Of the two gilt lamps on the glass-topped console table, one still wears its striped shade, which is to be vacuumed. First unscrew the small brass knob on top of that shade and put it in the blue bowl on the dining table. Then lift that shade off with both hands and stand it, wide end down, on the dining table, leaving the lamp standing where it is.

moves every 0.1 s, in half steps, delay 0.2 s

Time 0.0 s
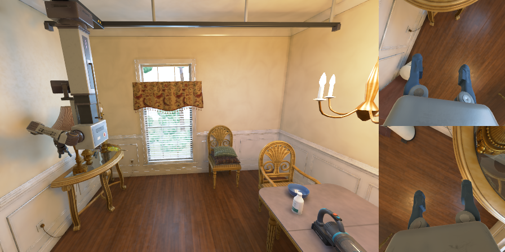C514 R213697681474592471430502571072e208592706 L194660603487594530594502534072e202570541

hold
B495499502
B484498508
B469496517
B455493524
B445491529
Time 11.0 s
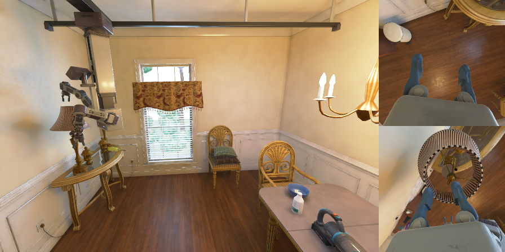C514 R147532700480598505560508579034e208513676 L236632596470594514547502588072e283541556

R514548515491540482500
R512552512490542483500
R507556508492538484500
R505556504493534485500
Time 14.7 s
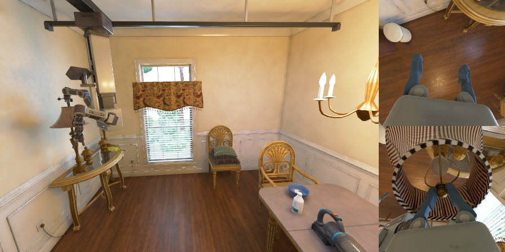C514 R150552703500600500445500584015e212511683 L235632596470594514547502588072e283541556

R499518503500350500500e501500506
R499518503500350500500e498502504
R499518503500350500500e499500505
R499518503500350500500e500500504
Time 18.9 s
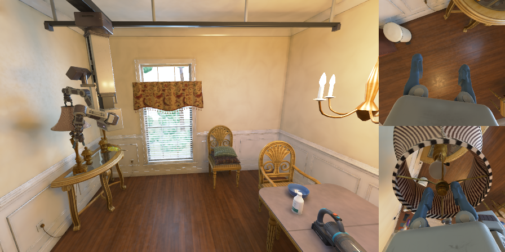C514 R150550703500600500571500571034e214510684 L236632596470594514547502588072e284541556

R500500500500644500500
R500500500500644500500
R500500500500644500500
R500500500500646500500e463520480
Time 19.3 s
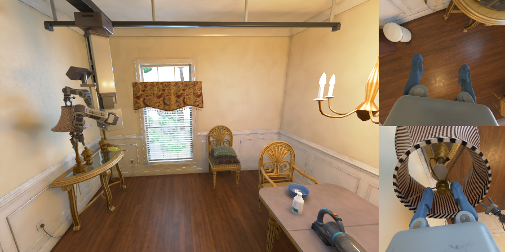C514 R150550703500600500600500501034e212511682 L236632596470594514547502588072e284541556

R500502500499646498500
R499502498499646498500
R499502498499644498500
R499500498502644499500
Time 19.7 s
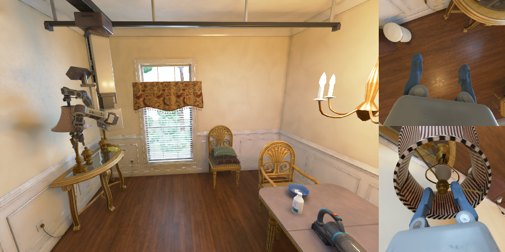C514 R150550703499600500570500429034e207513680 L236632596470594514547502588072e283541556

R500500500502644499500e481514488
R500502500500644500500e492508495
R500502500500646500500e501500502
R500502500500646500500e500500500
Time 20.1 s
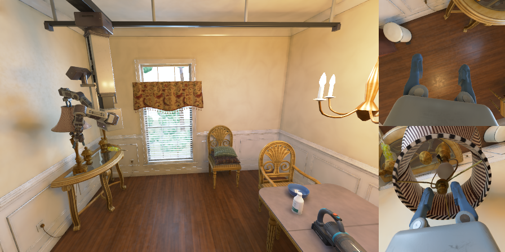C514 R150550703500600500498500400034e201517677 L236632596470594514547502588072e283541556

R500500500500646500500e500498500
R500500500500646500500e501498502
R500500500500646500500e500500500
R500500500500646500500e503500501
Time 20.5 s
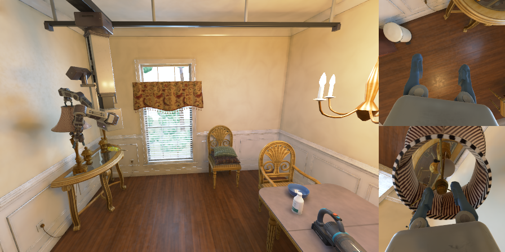C514 R150550703500600500427500432034e201517677 L236632596470594514547502588072e283541556

R500500500500646500500e500500500
R500500500501646502500e500500500
R500500500501646502500e499500498
R500500500500646500500e500500500
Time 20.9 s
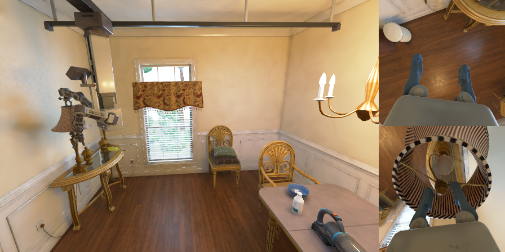C514 R150550703500600500400500506034e201517677 L236632596470594514547502588072e283541556

R500500500500646500500e500500500
R500500500500646500500e501500502
R500502500500646500500e500500500
R500502500500646500500e500500500
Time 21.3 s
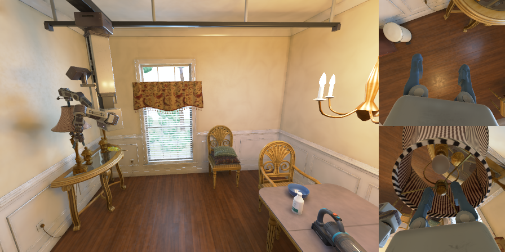C514 R150550703500600500435500576034e201517677 L236632596470594514547502588072e283541556

R500502500500646500500e501498502
R500502500502646499500e500500500
R500502500502646499500e499502498
R500504500500646500500
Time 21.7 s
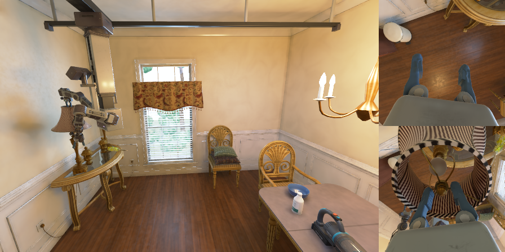C514 R150550703500600500509500600034e201517677 L236632596470594514547502588072e283541556

R500504500500646500500e486514492
R500504500500622500500
R500500500500580500500
hold
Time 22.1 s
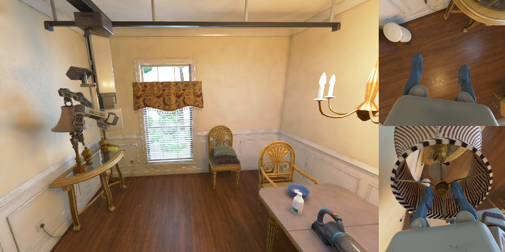C514 R150551703500600500578500562034e200519676 L236632596470594514547502588072e283541556

hold
hold
hold
R500502500500516500466
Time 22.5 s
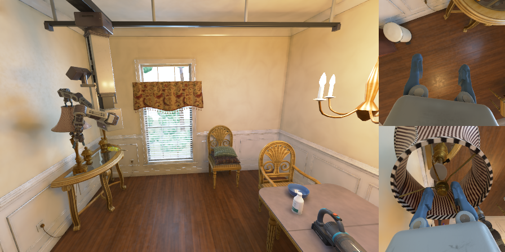C514 R150551703500600500595500532034e199520675 L236632596470594514547502588072e284541556

R498504501500528500500
R498504501500528500500e497502499
hold
R501506502
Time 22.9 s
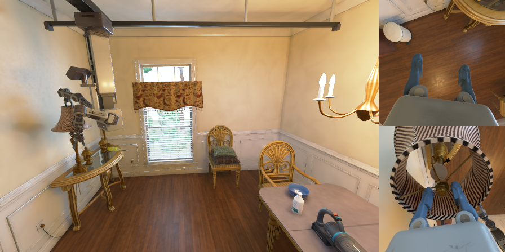C514 R150551703500600500597500526034e198520675 L236632596470594514547502588072e284541556

R501508502502494499500
R500508500500456500500e516486511
R500508500500410500500e525478518
R502506499499374498500e532472523
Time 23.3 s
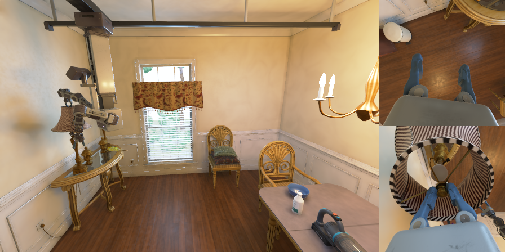C514 R150552703500600500598500519017e198520675 L236632596470594514547502588072e284541556

R502506499499356498500
R502506499499350498500
R502506499499350498500
R502506499500350500500
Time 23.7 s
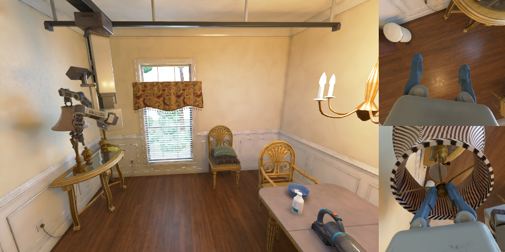C514 R149552703500600500574500568015e203516678 L235632596470594514547502588072e283541556

R502506499500348500500
R502506499500348500500
R501506502499348498500
R501506502499350498500
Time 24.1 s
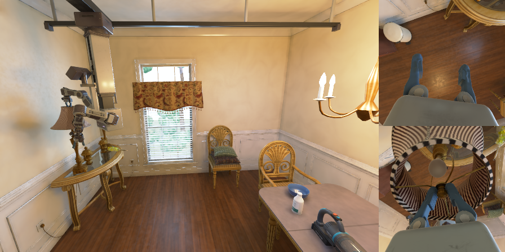C514 R149552703500600500501500600015e209512681 L235632596470594514547502588072e283541556

R501506502499350498500
R503506501499350498500
R503506501499348498500
R501506502499348498500e506498506
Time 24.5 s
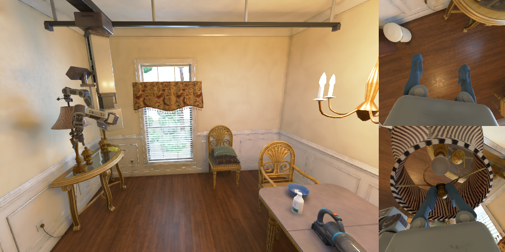C514 R149552703500600500427500569015e213510683 L236632596470594514547502588072e283541556

R501506502499348498500
R501506502499350498500e496502500
R501506502500348500500
R501506502500348500500e495502499
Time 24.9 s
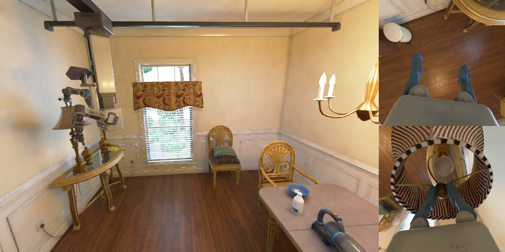C514 R150552703500600500400500494015e215509684 L236632596470594514547502588072e283541556

R499504503502348499500
R498504501502350499500
R498504501502350499500e496502498
R500504500500348500500
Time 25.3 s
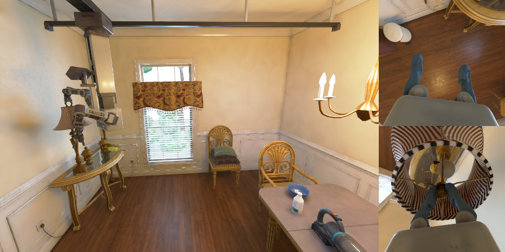C514 R150552703500600500437499423015e215509684 L236632596470594514547502588072e283541556

R500504500500348500500e496502498
R498502501500348500500
R497502499500348500500e496502498
R497502499500348500500
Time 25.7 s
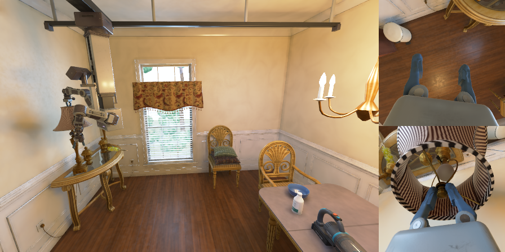C514 R150552703500600500513500401015e215509684 L236632596470594514547502588072e283541556

R499502498500348500500e497502499
R499502498500348500500
R499502498499348498500
R499500498499348498500e497500499
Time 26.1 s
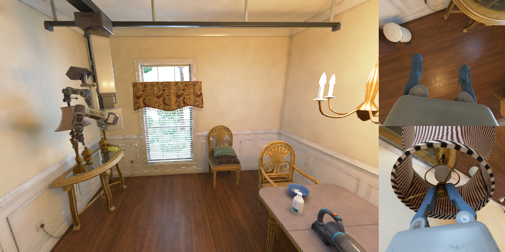C514 R150552703500600500582500442015e215509684 L236632597470594514547502588072e283541556

R499500498500350500500
R501500497498350501500e499500498
R501500497498356501500
R501496497500394500500
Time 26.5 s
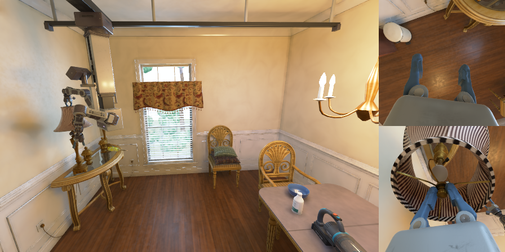C514 R150552703500600500598500521015e215509684 L236632596470594514547502588072e283541556

R499492498500438500500
R499488498
R500488500
R500490500
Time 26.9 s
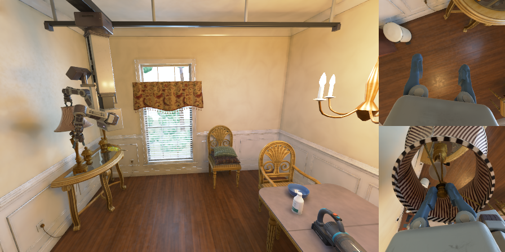C514 R150551703500600500567500575015e215509684 L236632596470594514547502588072e283541556

hold
hold
R500500500
hold
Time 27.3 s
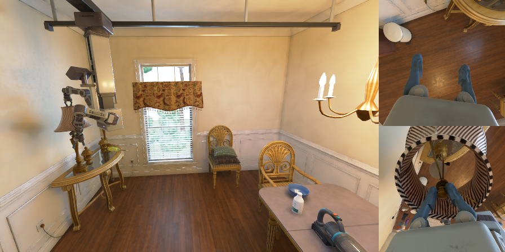C514 R150549703500600500564500577015e215509684 L236632596470594514547502588072e284541556

hold
R500490500
R500480500500502500500
R500470500500508504500
R500468500500516507500
R497466499500526512500
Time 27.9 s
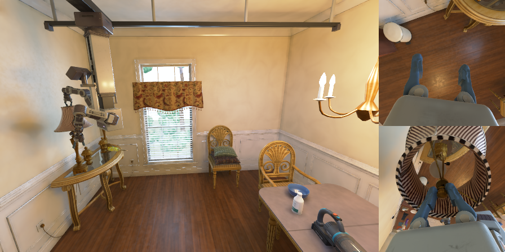C514 R150548703500600500564500577015e215509684 L236632596470594514547502588072e283541556

R497464499501532513500e505496490
R497464499503536517500e506496487
R498464501501538518500e507496484
R498466501501538518500
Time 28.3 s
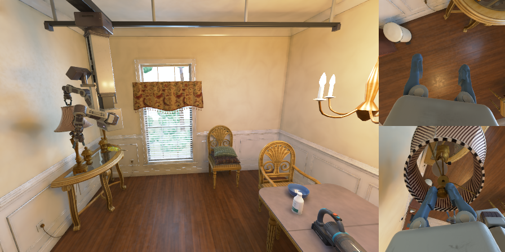C514 R149543703495600500572503569015e216509683 L236632596470594514547502588072e283541556

R498468501500542516500
R498478501496568512500
R498488501489598509500
R500496500481622507500
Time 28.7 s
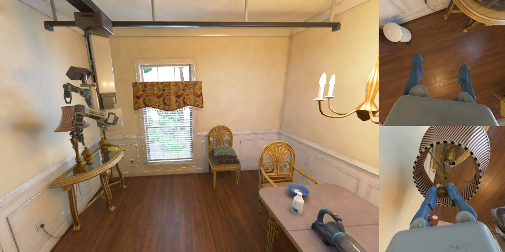C514 R149537703485599503585511552015e217508681 L236632596470594514547502588072e283541556

R500500500478634506500e462518483
R500500500475638505500
R499502498477640504500
R499502498478640506500
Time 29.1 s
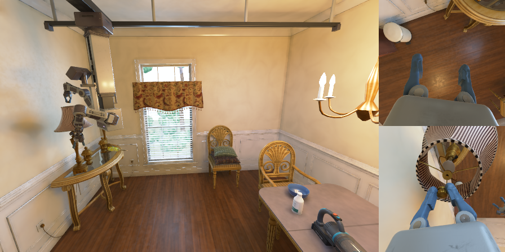C514 R149536704483598504598517495015e214509680 L236632596470594514547502588072e283541556

R500502500478640506500
R500500500476640507500
R500500500476638507500e480514493
R498500501476638507500e489508497
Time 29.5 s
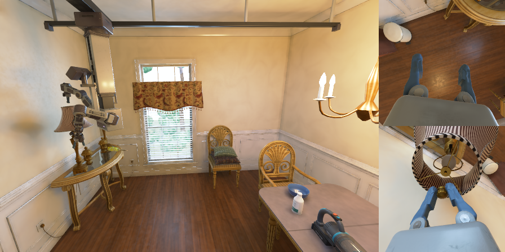C514 R149536703483598505566515426015e208513677 L236632596470594514547502588072e283541556

R500500500476638507500e498500501
R500500500476640507500e500500500
R500500500476640507500e500498500
R500500500476640507500e500500500
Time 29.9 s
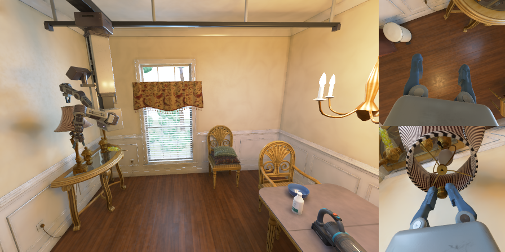C514 R149536703483598505495504400015e205515676 L236632596470594514547502588072e284541556

R500500500476640507500e500500500
R500500500476640507500e500500500
R500500500476640507500e501500502
R500500500476640507500e501500502
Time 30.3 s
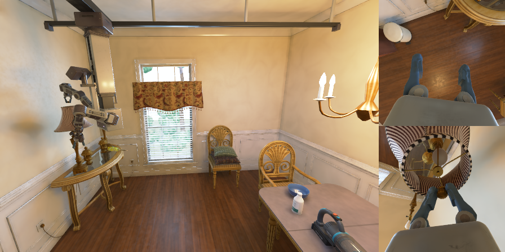C514 R149536703483598505427491432015e205515676 L236632596470594514547502588072e283541556

R500500500476640507500e501500502
R500498500476640507500e500500500
R500498500478634506500e500500500
R500500500484598505500
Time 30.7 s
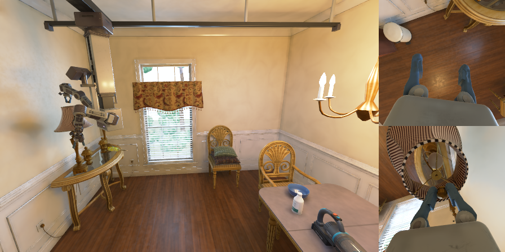C514 R149536703483598505401483504015e205515676 L236632596470594514547502588072e283541556

R500500500490556503500
hold
hold
R500500500500502500500
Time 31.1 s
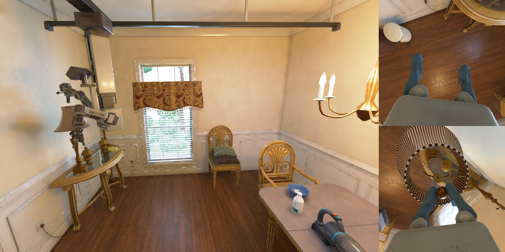C514 R149536703483599505422484560015e205515676 L236632596470594514547502588072e284541556

hold
hold
R487498478498496501500 L498494478497492502500
R471496452499494503500e495504487 L498488454496482505500
R455498425499490505500 L500480426492472507500
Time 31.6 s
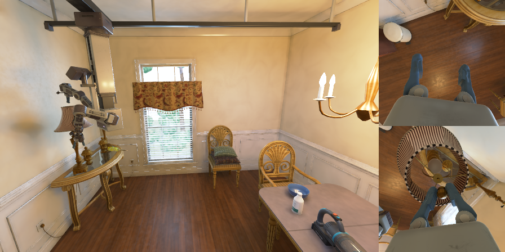C514 R149536703483598505424484562015e205515676 L236632596470594514547502588072e284541556

R445502405498488508500 L501476408489466509500
R440512392496488509500e479520468 L505470399488462512500
R438522381496488509500 L507468395488460512500
R439536378495490510500e476526463 L514466398491458512500
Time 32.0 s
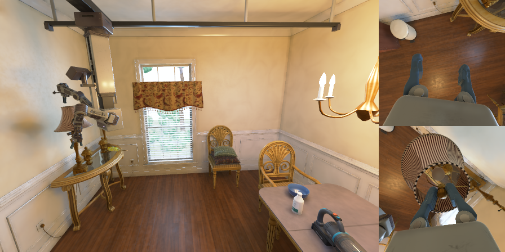C514 R143536694481598504421483559015e203516673 L236629587466594507536506593072e288539554

R443546378495492510500e476530463 L514466403491460512500
R449556379492492510500 L517468411493462511500
R456564380491494508500 L520468416493464511500
R463572380488494507500e476536463 L522470424494466513500
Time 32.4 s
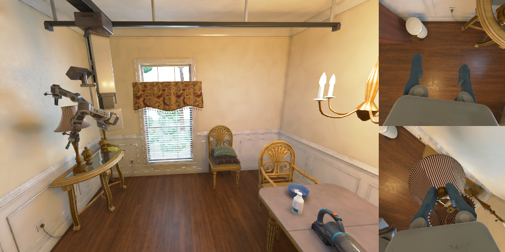C514 R134540675477597501419480555015e199521667 L237624571460591494514513598072e298536550

R471578382487496505500e483528471 L524472427496466512500
R481582383487496505500e488518484 L524472435496468512500
R491586384488498503500e491512496 L524474439497470511500
R502588387488498503500e489506521 L525474441496470512500
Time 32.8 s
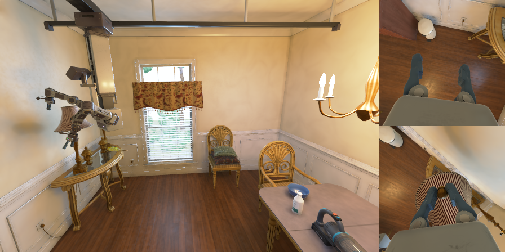C514 R127551656473596495418480553015e195526661 L240619558456588482494516598072e306534548

R509586387488496503500e486500543 L527476444497472511500
R519584388486496504500e486498558 L526476447498472513500
R528580388484494505500e487498557 L529478450498474513500
R541582389483494506500 L528478453498474513500
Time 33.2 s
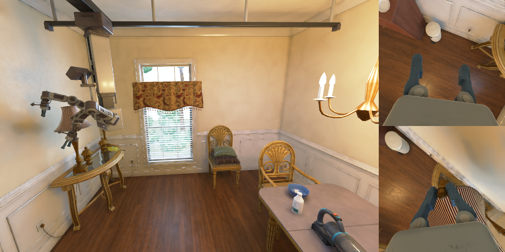C514 R126566639472596489417482554015e193528662 L244615548454585474476517596072e314534546

R552582392483494506500 L529478455498474513500
R564580396483494506500 L530480456500472512500
R574576402481494507500 L533480457501472513500
R584570407479492508500 L534482459501472513500
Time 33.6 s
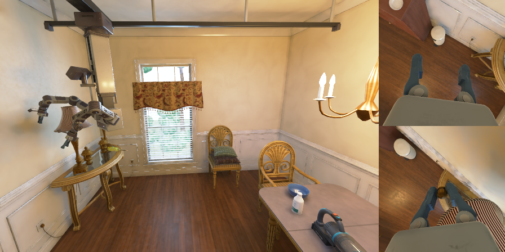C514 R131579621470594482416484553015e191529669 L249611541453582466462515591072e321534545

R595564413478490511500 L534482459501472513500
R605552418476486514500 L535482461502472515500
R613540428474484518500 L537482461500472516500
R616522440471482522500 L538484463503472517500
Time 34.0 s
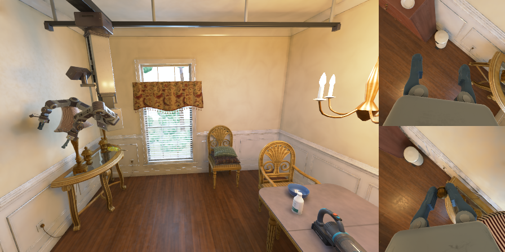C514 R144591606467590472415485551015e188533672 L254608534453578460447511584072e329535545

R609506453470482525500 L535486469502474515500
R593492468472482524500 L530490475503478512500
R572486480476486522500 L522492482502484511500
R543488490482490513500 L513496487501490506500
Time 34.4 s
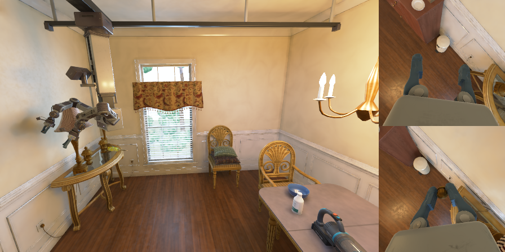C514 R161596596460580456413482546015e187534675 L260605528452575454434505575072e337537545

R523492496
hold
hold
hold
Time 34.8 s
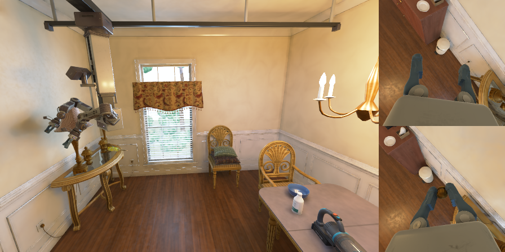C514 R170594594456571445412479543015e187533677 L263605526452573451429501570072e340539545

hold
B499503502
B497509510
B494519521
B490530533
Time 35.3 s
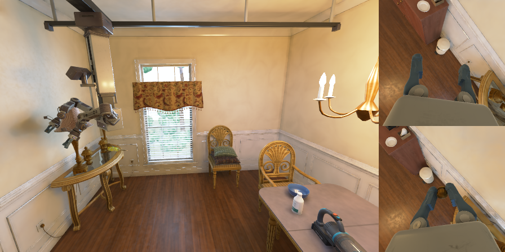C514 R171594593456571444412479542015e187533677 L263605525453573451428501570072e341539545

B486540544
B483549554
B480555561
B477560567
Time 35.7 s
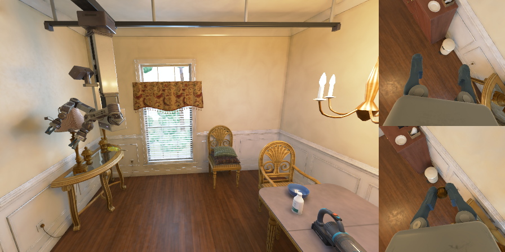C514 R186594578461571441409479535015e196533663 L284605519457573447423501563072e360539545

L501500502 B476563571
B475566573
B475566574
B475564572
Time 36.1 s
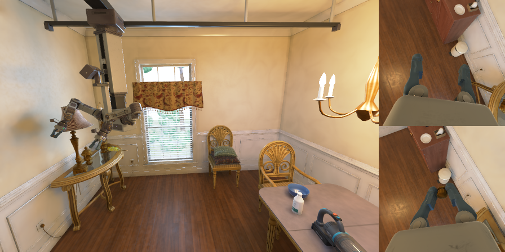C514 R225594551473571435404479517015e218533636 L333605511468573440412501548072e402539551

B477561569
B479557563
B481550556
B484542548
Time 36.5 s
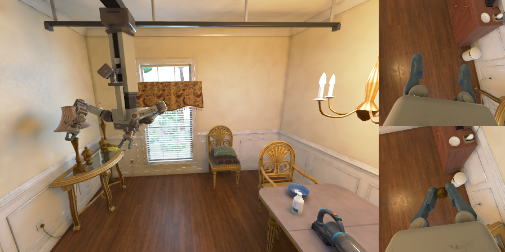C514 R273594529487571431402479496015e249533611 L387604513481573434404501529072e446539566

B488533538
B492524527
B496514515
B500507507
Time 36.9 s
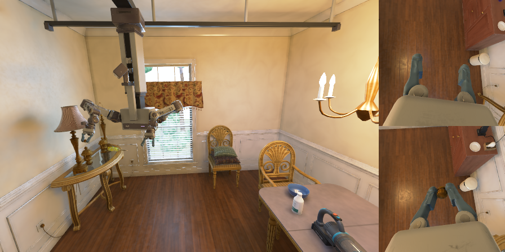C514 R309594521497571429404479483015e273533598 L424604521491573432401501515072e475539582

B504508509
B507517520
B510529534
B514540545
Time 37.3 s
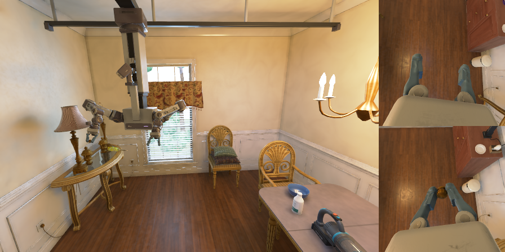C514 R317594519500571429405479479015e278533595 L432605523493573432401501511072e481539586

B517549555
B519556563
B520561569
B520565573
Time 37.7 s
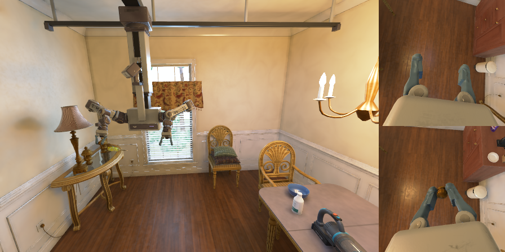C514 R346594506508571430408479468015e298533577 L459605523501573432400501499072e500539592

B521567576
B521567577
B521565575
B520561570
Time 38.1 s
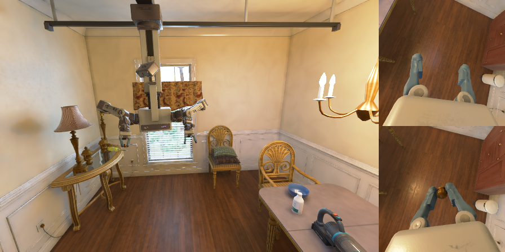C514 R399594492523571433416479449015e338533551 L507604533515573433402501478072e532539608

B518556564
B516550557
B514542548
B512532537
